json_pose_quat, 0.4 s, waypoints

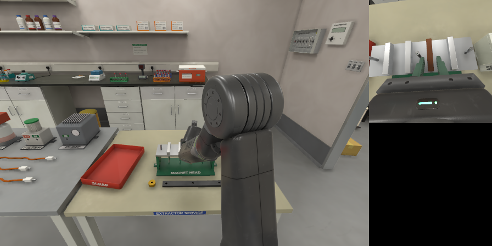R 445 459 129, 51 43 -74, 65 -76 0, 30. Camera -99 60 625, 69 56 -46, 63 -77 0
{"arm": {"position": [0.445, 0.459, 0.129], "rotation": [0.125, -0.877, -0.321, -0.336], "gripper": 0.030}}

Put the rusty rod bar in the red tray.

{"arm": {"rotation": [0.125, -0.876, -0.321, -0.336], "gripper": 0.000}}
